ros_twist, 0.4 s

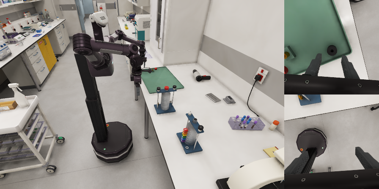R 323 -377 314, 0 0 -100, 0 -100 0, 110. L 454 495 73, 0 0 -100, -93 36 0, 46. Base. Camera 266 -1243 901, 8 80 -59, 99 -11 -1

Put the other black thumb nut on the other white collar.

right_twist: {linear: {x: 0.000, y: -0.001, z: 0.000}, angular: {x: 0.00, y: 0.00, z: 0.00}}
right_gripper: {position: 0.110}
left_twist: {linear: {x: 0.001, y: 0.000, z: -0.014}, angular: {x: 0.00, y: 0.00, z: 0.00}}
left_gripper: {position: 0.046}
cmd_vel: {linear: {x: 0.000, y: 0.000}, angular: {z: 0.000}}
